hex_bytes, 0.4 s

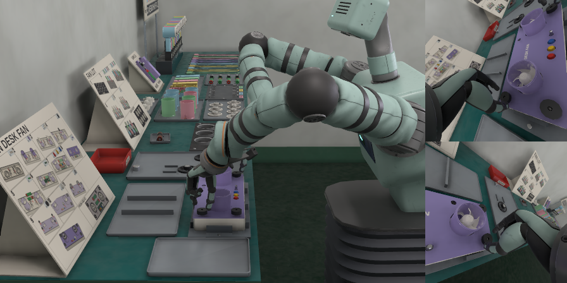R 57 548 1565, 0 100 0, -68 0 73, 15, tips 13 20 104, 13 58 106, 6 37 63. L -33 548 1314, 0 100 0, 74 0 -67, 18, tips 12 -18 105, 13 -61 106, 5 -36 65. Base. Camera 618, 0 29 96, 100 1 0

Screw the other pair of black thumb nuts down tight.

800800800800800800D0180080080080080080080080080080080080080080080001D8069137E68436F67F28025AF9AD800800800
